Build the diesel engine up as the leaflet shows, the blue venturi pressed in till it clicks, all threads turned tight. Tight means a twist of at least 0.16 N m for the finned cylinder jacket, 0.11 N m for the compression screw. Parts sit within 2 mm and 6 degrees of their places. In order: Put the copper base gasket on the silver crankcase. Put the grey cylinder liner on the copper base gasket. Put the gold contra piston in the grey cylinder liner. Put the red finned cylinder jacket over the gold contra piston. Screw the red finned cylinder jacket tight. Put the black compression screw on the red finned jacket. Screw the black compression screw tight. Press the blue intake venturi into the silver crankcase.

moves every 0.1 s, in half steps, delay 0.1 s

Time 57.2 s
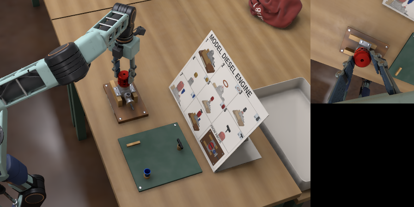C551 R487813541500600499574499433047e450720466

R501498502502606499500
R501498502502604499500
R501498502500606500500
R501498502500606500500
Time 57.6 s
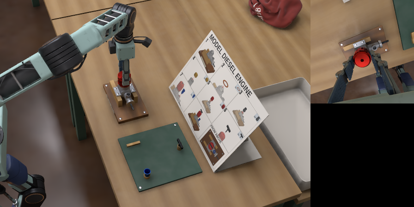C551 R487813541501600500504500400047e446715470

R499498502499606498500
R499498502499606498500
R501498502502604499500
R498498501502606499500
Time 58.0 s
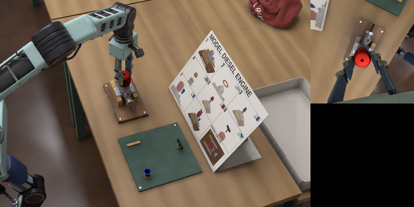C551 R487813541501600499431500427047e442710475

R498498501500608500500
R498498501500602500500
R498498501500592500500
R498498499500576500500
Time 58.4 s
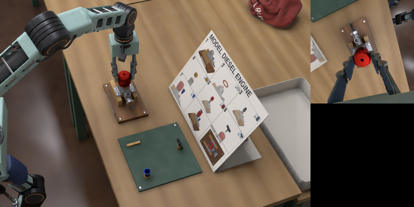C551 R487813542501600500401501488047e438707478

R498498499500558500500
R498498499500544500500
R498498499500534500500
R495500497499526498500
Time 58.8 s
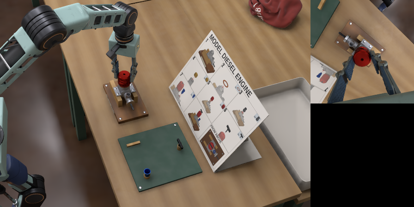C551 R488812542500600500405500531048e436705481

hold
R496500499499506502500
hold
hold
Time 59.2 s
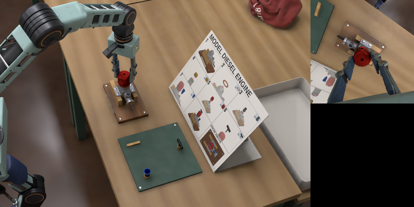C551 R488812542501600500409501542048e435705482

R496500499500512500500
R496500499500524500500
R495502497501528502500e481490523
R497500497501526502500e474486536
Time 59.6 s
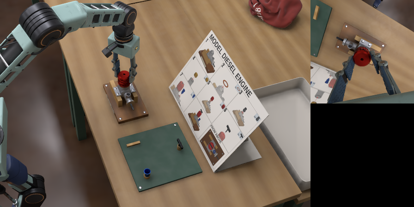C551 R488812542501600500414501552048e433704485

hold
R497500497498506501500
hold
hold
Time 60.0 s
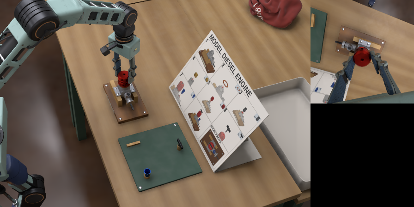C551 R488812542501600500420501560047e431703487

R497500497498500501510
hold
hold
hold
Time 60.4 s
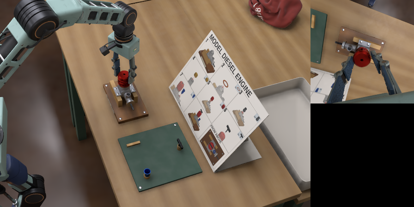C551 R487812541501600500420501560057e431703487

R500502500500496500500
R498502501500484500500
R498500501500470500500
R500500500500462500500
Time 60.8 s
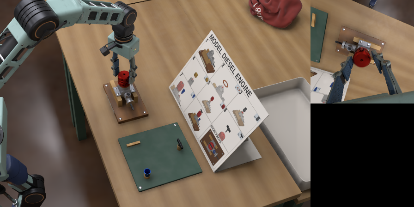C551 R487812541501600500417501556057e432703487

R500500500500460500500
R500500500500462500500
R500500500500464500478
R500500500500476500500
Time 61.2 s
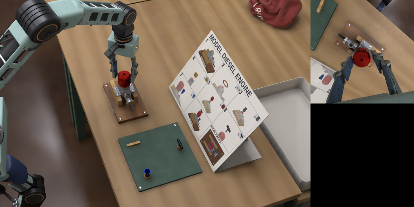C551 R487812541501600500404501527057e433703485

R500500500500490500500
hold
hold
hold
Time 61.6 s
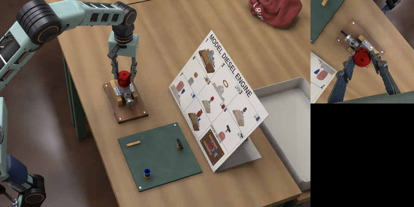C551 R488812541501600500402501520046e433703485

hold
R498500501500510500500
R498500501500522500500
R498500501500530500500
R496500499500532500500
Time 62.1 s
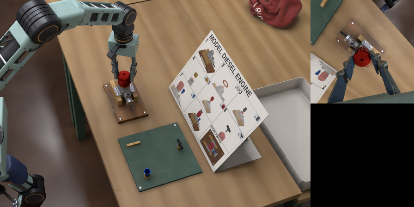C551 R488812542502600500404502528047e433703485

R496500499501522502500
hold
hold
R496500501501504502510
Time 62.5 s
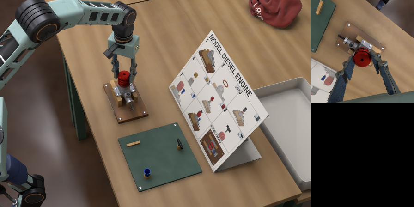C551 R488812541501600500407501538048e432703486

hold
R498500501
hold
hold
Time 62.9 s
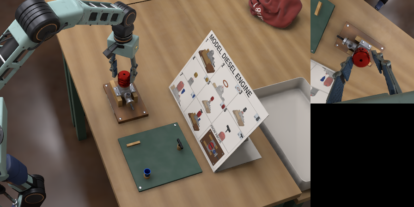C551 R487812542501600500408501539058e432703486

hold
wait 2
R500502500
hold
hold
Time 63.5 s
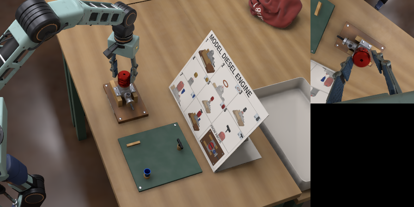C551 R487813542501600500408500539058e433703486

hold
R500486500
R502472499498498501500
R512458489499488498500
R522454474500472500504e502494468
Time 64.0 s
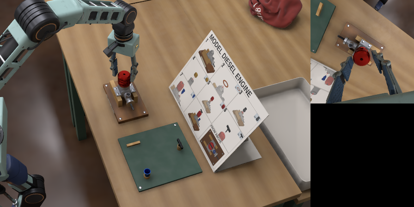C551 R487809541501600499407501538058e431702485

R542470448500444500500e533514436
R560496429500420500500e557538411
R571512417500408500500e558546413
R571520415500408500500
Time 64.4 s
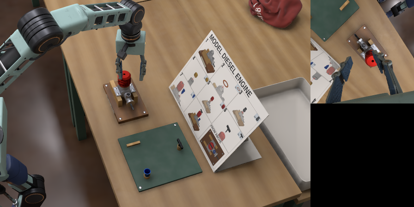C551 R498804529501600500400501492062e440707468

R569528416498408501500
R566534419498410501500
R566536421500410500500
R568538418500408500500
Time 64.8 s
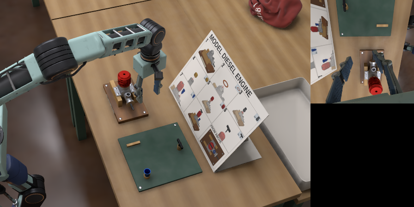C551 R511809514501600499422500437062e446715460

R568540418499408498500
R564542421499412498500
R561542424499416498500
R557542432499422498500
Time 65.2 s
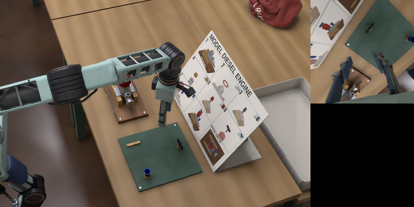C551 R527819494500600500487500401062e455731448

R544538447499438498500
R533534460498454499500
R520524474498470499500
R511516487499484498500
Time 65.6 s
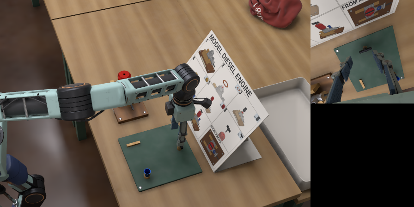C551 R535826484500600500527500404062e458739446

R507508494499494498500
R502502499
hold
hold
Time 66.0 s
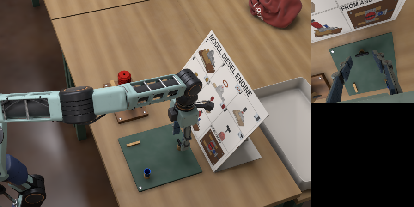C551 R537828482501600499534499406062e458742446

R502508499
R504518499501500502500
R502524501
R501522502
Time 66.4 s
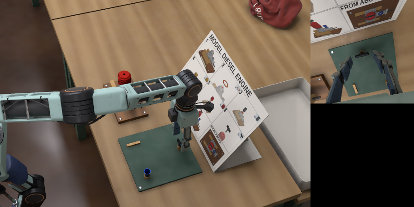C551 R537831482500600500534500406062e459744447

R500514500
R500510500
hold
hold
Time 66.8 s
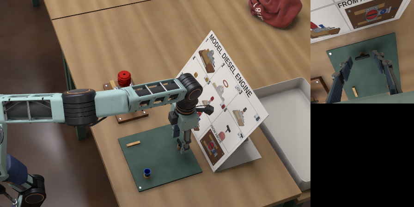C551 R537833482500600500534500406062e460745447

R500500500500500500470
hold
hold
hold
